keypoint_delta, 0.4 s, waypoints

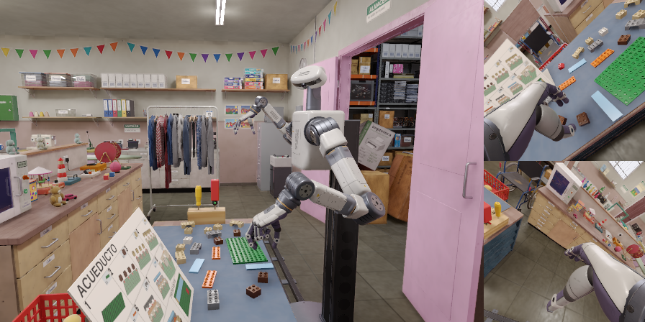R 19 70 1882, 0 100 0, -100 0 -7, 96, tips 15 -12 123, 21 106 124, 4 106 125, -13 107 122, -28 104 102. L 73 389 896, 0 100 0, 100 0 -2, 46, tips 15 -16 124, 24 -76 125, 6 -78 125, -10 -40 66, -21 -39 59. Base. Camera 522, 0 13 99, 100 0 0

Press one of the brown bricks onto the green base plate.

R500500500 L495538494492500497508500504t500494500i500503500m500505500r500500499l501500500 B500500500
